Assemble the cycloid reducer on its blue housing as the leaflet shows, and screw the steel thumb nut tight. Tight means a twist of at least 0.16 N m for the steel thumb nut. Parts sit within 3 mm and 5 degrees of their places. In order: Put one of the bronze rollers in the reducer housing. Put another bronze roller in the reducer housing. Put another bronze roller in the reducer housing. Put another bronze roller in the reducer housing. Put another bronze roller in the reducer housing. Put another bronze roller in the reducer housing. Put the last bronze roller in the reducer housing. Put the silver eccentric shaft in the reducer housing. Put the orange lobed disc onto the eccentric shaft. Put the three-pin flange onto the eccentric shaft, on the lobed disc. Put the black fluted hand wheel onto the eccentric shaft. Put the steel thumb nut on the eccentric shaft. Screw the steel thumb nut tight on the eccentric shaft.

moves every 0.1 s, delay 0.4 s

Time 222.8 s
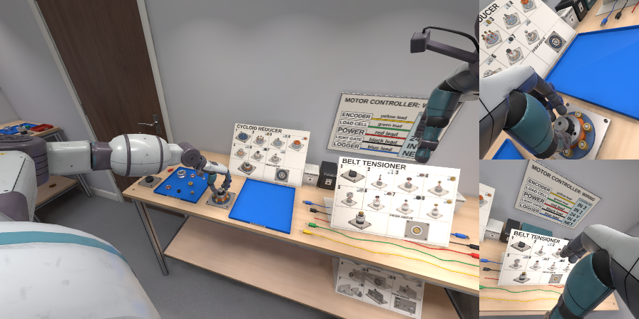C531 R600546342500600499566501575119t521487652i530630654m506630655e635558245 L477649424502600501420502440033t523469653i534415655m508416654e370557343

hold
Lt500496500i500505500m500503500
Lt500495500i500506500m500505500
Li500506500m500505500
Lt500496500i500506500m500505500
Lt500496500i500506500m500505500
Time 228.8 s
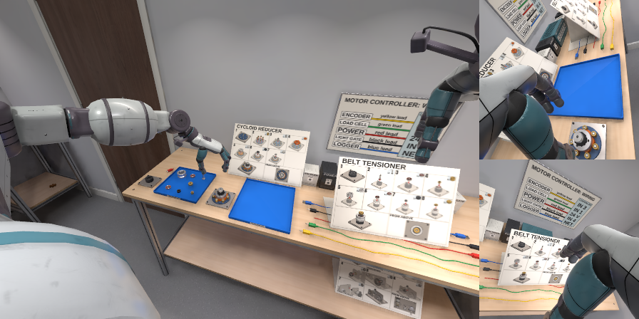C531 R600546342500600499566501575119t521487652i530630654m506630655e635558245 L473617419503600501403503476069t521487653i534397655m509397654e367536340

hold
hold
hold
hold
hold
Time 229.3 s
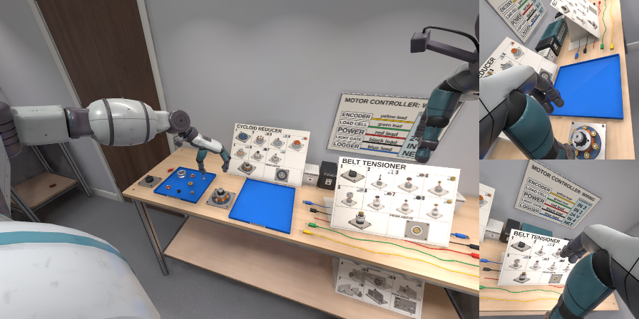C531 R600546342500600499566501575119t521487652i530630654m506630655e635558245 L473617419503600501403503476069t521487653i534397655m509397654e367536340

hold
hold
hold
hold
hold
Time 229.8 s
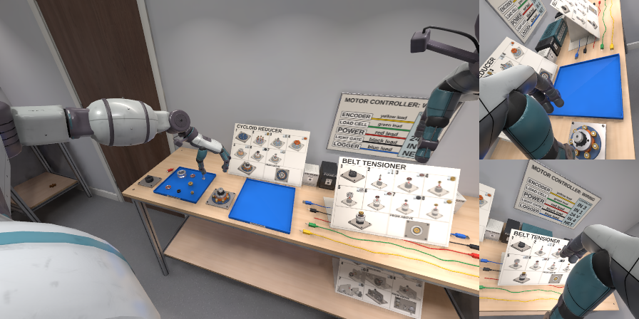C531 R600546342500600499566501575119t521487652i530630654m506630655e635558245 L473617419503600501403503476069t521487653i534397655m509397654e367536340

done
